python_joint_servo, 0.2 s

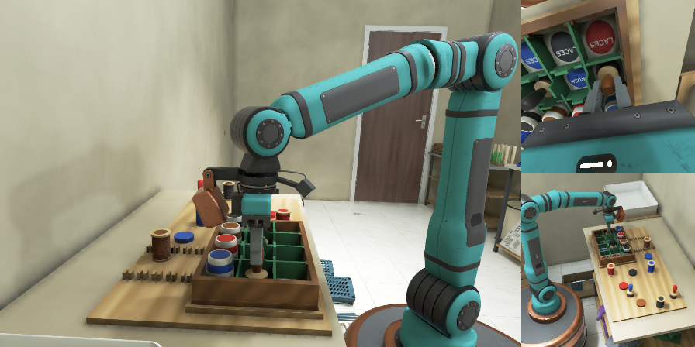R joints -18 -4 114 0 70 25, 573 170 102, 0 0 -100, 12 99 0, 23. Camera 619 707 366, -9 -97 -21, -100 9 3
arm.servo_j([-0.320, -0.062, 1.990, 0.000, 1.215, 0.443])
arm.gripper.move(0.023)

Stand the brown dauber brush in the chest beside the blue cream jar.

arm.servo_j([-0.320, -0.062, 1.992, 0.000, 1.214, 0.443])
arm.gripper.move(0.034)
